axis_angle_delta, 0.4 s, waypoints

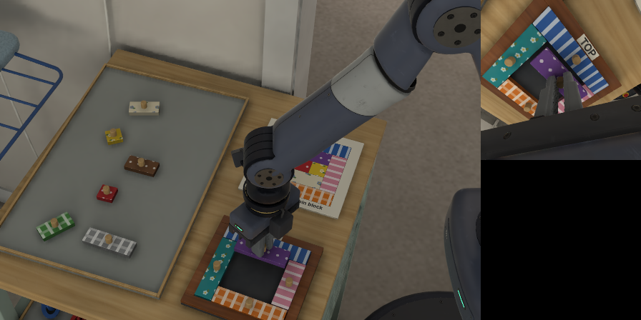R 480 -18 59, 1 0 -100, -73 -69 0, 11. Base. Camera 542 641 1060, -2 -64 -77, -100 2 1

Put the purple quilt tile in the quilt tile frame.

position: 0.1 -0.1 -0.1; gripper: 0.0
